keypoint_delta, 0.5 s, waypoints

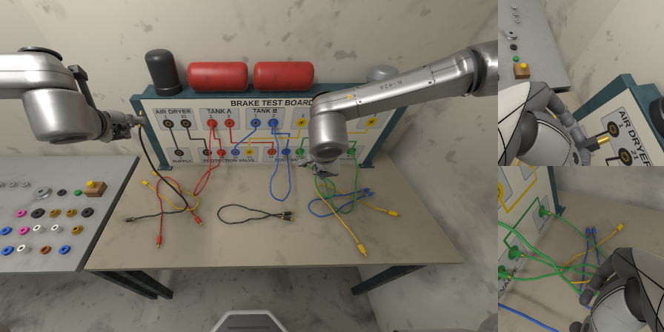R 195 461 422, -36 83 43, 92 39 1, 12, tips 16 31 123, 18 71 124, 7 47 80, -11 44 71. L -309 318 462, 48 49 73, 85 -45 -26, 1, tips 18 -39 122, 19 -62 123, 7 -49 67, -11 -46 60. Base. Head -1 47. Camera 703, 0 73 68, 100 0 0

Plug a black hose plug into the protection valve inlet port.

R501500500495498500503502500t500500500i501500500m500500500r500500499 L556657596505546453514546444t506469483i507527481m500500499r500500500 B500500500
